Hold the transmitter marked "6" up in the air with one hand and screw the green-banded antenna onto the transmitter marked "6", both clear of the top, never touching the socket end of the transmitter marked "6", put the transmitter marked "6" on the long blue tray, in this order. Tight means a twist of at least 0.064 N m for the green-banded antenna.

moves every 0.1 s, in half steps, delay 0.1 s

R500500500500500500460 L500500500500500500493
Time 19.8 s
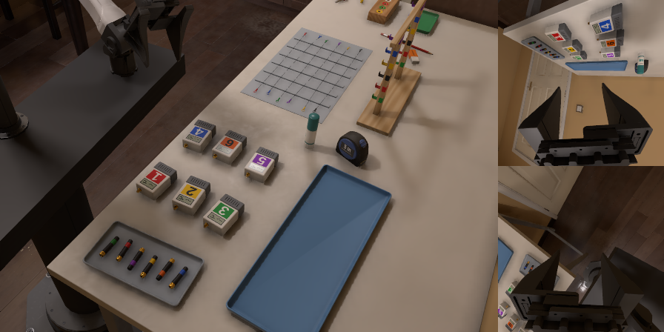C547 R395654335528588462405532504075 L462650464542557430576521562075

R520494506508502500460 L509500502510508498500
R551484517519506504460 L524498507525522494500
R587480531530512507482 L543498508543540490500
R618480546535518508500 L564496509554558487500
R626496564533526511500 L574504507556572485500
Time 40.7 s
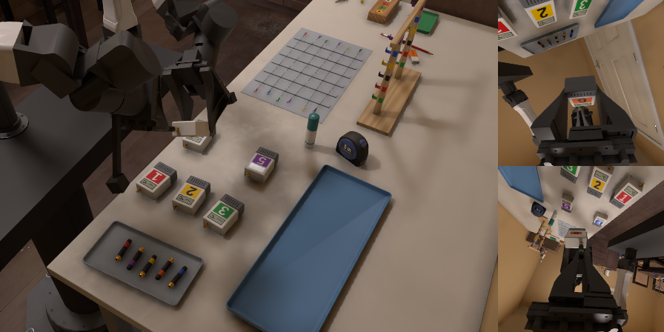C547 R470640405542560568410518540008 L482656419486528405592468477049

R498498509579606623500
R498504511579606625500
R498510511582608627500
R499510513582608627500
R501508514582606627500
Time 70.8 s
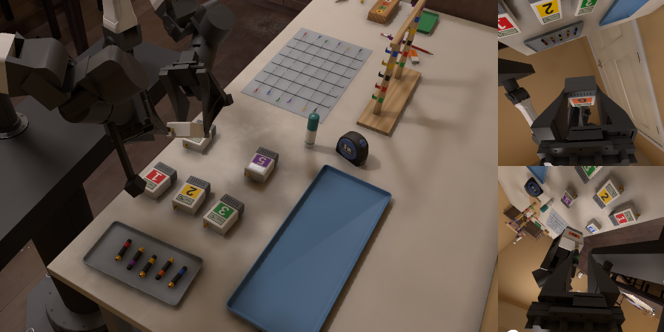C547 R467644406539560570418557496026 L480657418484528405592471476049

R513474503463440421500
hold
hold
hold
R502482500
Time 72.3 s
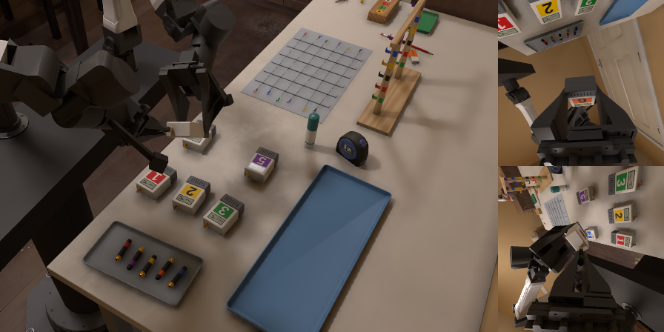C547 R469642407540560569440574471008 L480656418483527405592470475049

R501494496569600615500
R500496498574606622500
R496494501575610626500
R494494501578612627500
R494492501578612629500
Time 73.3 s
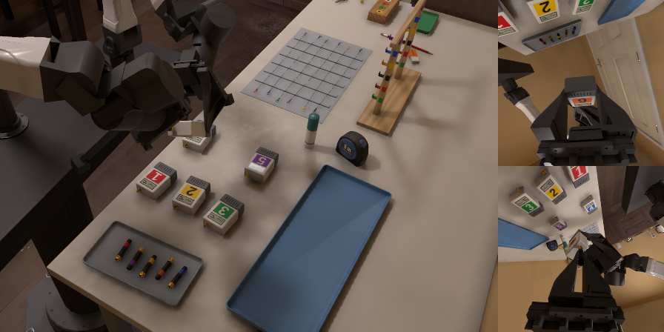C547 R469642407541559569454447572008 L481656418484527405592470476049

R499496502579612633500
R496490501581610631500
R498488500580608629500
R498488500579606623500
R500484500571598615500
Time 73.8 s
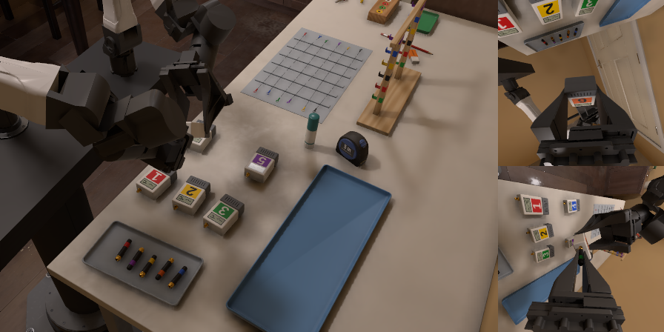C547 R468642407541559569544420542008 L480657419484528405593472476049

R501484498564590604500
R504484501556576589500
R503486503547564575500
R503488503533546554500
R503486503
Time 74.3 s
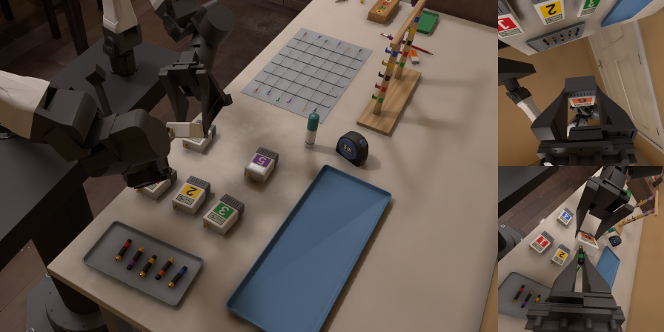C547 R468642407541560569587452490008 L480657419483528406593472475049

hold
hold
hold
hold
R499488502505506503516
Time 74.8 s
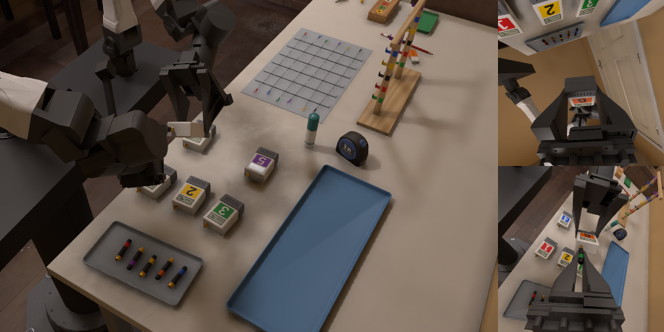C547 R469642407540560569590462481008 L480657419483528405593471475049

hold
hold
hold
hold
hold
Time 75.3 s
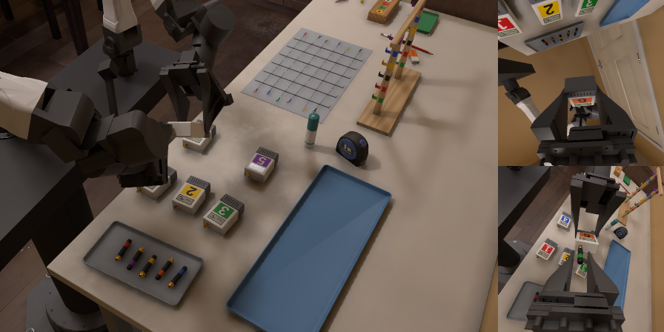C547 R469642407540560569591464478024 L480657419483528405592471475049

R481462474498498492516
R466436444495494489500
R445414416490490484500
R433400401482484477500 L506476492492502494500
R421430412461470466500 L533486492503486503500
R413478436437454460500 L568496492516468515500
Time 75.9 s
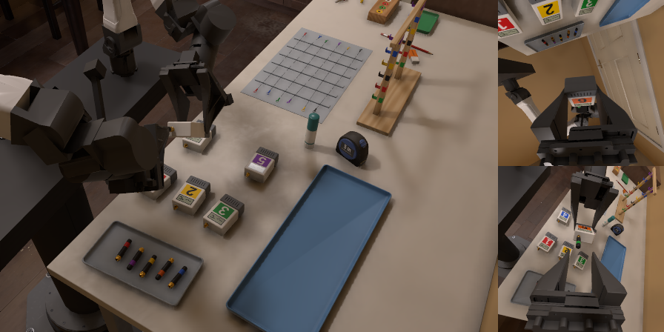C547 R467635397543561566589459479040 L480657419484528405592471475049

R414524457418438456500 L603506492526450525500
R420554459405430455500 L630516492534436531500
R426566448399424454500 L640530502537426536500
R431568436397418457500 L639540512538420540500
R435562425396416461500 L634546519538418540500
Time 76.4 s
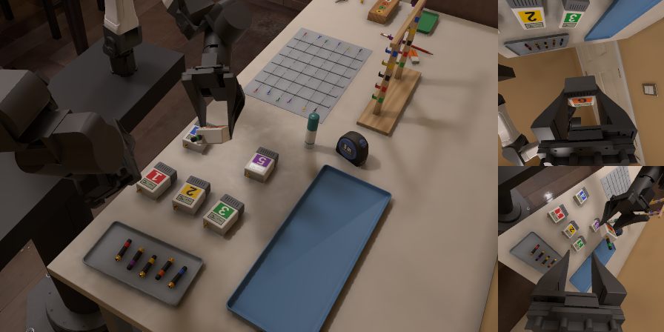C547 R455636387543574552577440523040 L495657416501537407598482493049

R437558416396414467500 L634548526538416538500
R441552407397412473500 L635548532535414537500
R448542401398412479500 L636550537535414535500
R456530402404416484500 L633556542535412533500
R464518408411422488500 L627562548534412531500
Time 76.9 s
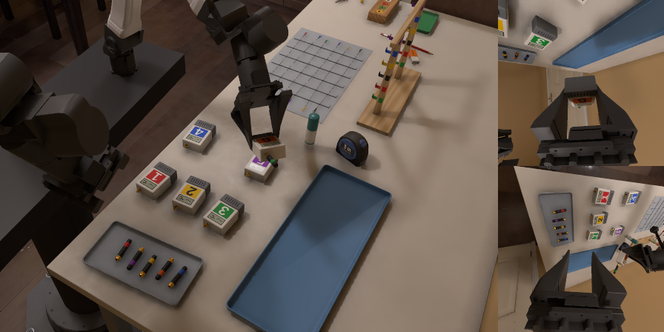C547 R447644375542587526541456580040 L518663417529557423594499534049

R472508418422432492500 L619570550534414529500
R481500430435444495500 L608574555531418528500
R487498447452460497500 L595576555528424524500
L581574555525432521500
L563566551523444517500
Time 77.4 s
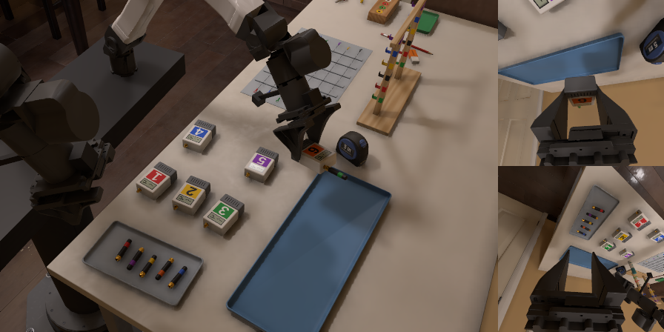C547 R443646362542591504506493600040 L540674422547574451570502571049

R496498491 L547556542518456514500
L530538532513468511500
hold
L512510516505486503500
L509502510
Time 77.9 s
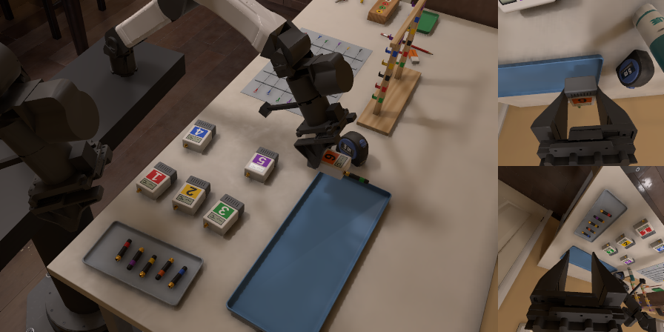C547 R442646360541591500501500600040 L548683427550582471551499586049

hold
hold
hold
L515510492502496501500
L519520483
L526534473505498503500
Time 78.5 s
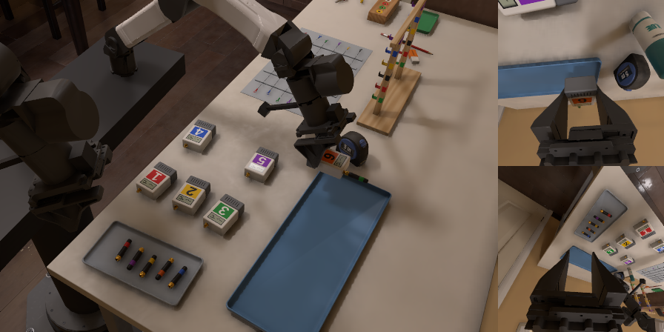C547 R442646360541591500501500600040 L548683428550583473550499587049

L528550473
L527560475505496503500
L525564477502496500500
L513570487502496501500
L505572495503498503500
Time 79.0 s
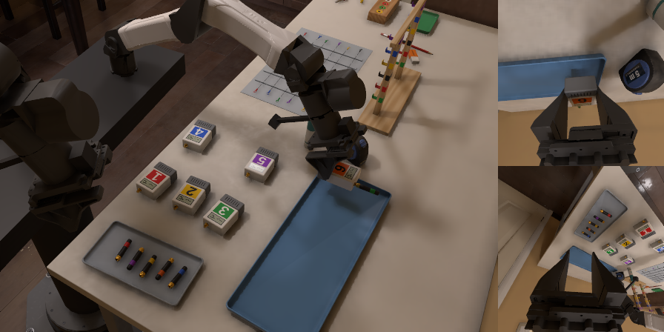C547 R442646360541591500501500600040 L553690424550583473549498587049

L505562495502498501500
L507550494
L509536494
hold
L505528497
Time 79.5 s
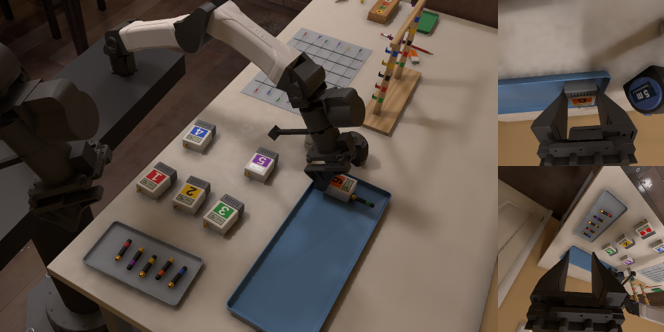C547 R442646360541591500501500600040 L553698424548584475549498587049

hold
hold
hold
L500528500502498500510
L500528500502498500509
L498528500
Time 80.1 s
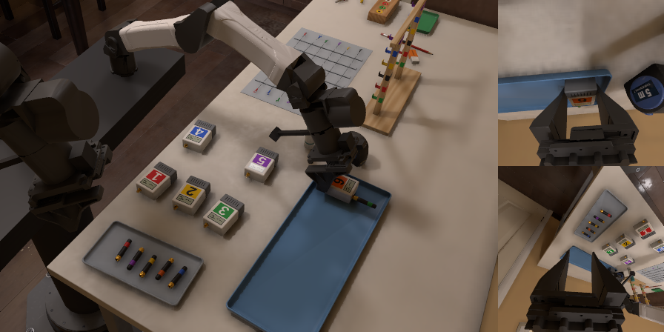C547 R442646360541591500500500600040 L554698423549584475549498587059

hold
L494516501
L485472506502498500500
L471422509500498500500
L453386519
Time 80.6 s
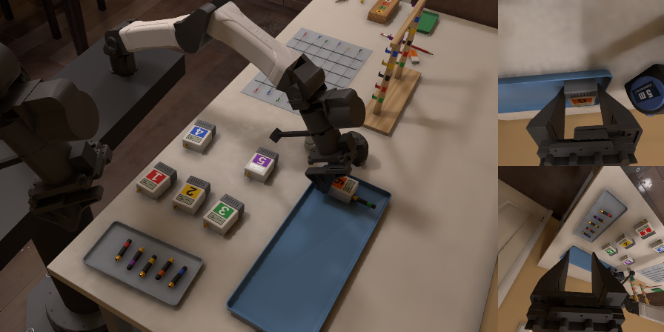C547 R442646360541591500500500600040 L554699423549584475549498587058

L440352523497498497500
L430336519490500492500
L422344519484504492512
L406376539485508499500
L397408558490512509500
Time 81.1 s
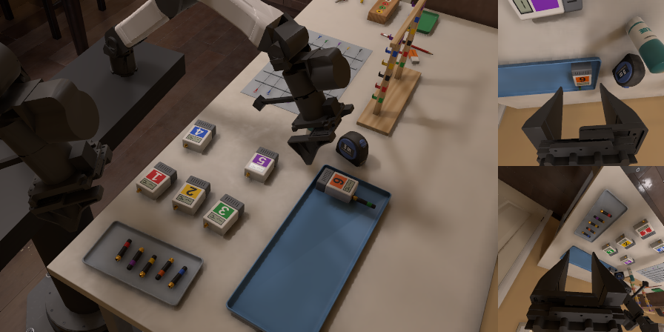C547 R442646360541591500500500600040 L543677429549583473550499587070

L392430563489514515500
L393438558489516515500
L399444553487516515500
L406450545487514513500
L416456536486514511500
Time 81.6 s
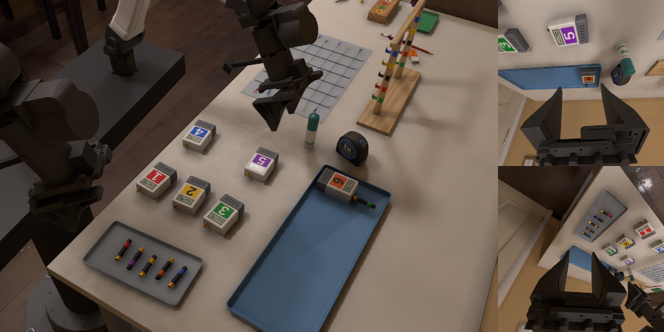C547 R442646360541591500500500600040 L525665439541584465555507583070

L427468530488512511500
L446478523
hold
L480492511497506505500
hold
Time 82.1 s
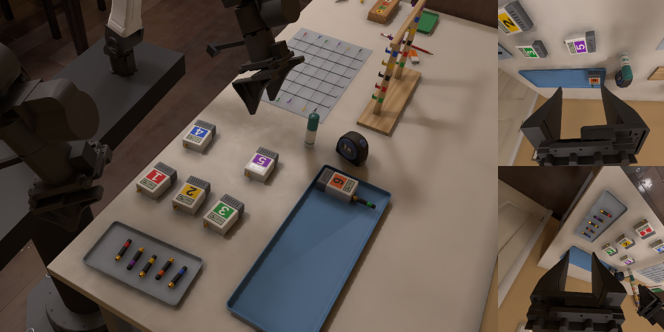C547 R442646360541591500500500600040 L515660443536584459558514580070

hold
hold
hold
hold
hold
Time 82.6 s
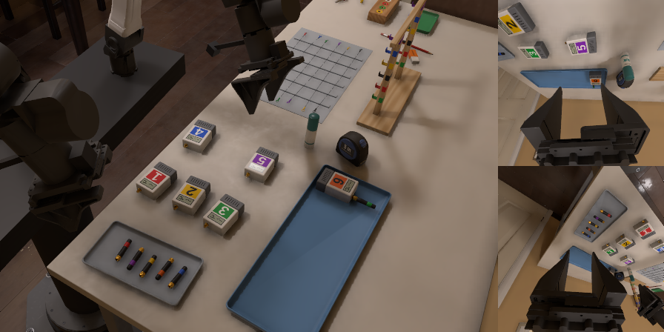C547 R442646360541591500500500600040 L515660443535584458559515580070

hold
hold
hold
hold
hold
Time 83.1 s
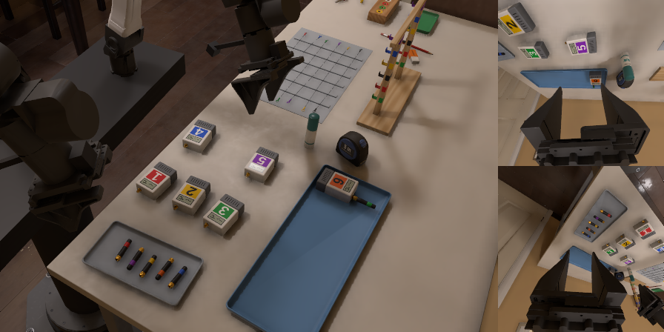C547 R442646360541591500500500600040 L515660443535584458559515580070

done
